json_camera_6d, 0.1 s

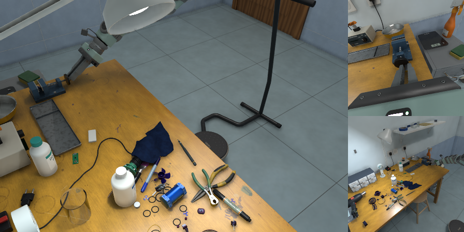R -425 -166 1247, -67 75 2, -59 -54 60, 12. Base. Camera 749, 1 -74 -67
{"arm": {"position": [-0.425, -0.166, 1.247], "rotation": [-0.461, -0.389, -0.798, -0.587, -0.540, 0.603], "gripper": 0.012}, "base": [0.000, 0.000, 0.000]}

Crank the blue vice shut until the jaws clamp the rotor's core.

{"arm": {"position": [-0.423, -0.164, 1.246], "rotation": [-0.460, -0.389, -0.798, -0.588, -0.539, 0.603], "gripper": 0.010}, "base": [0.000, 0.000, 0.001]}
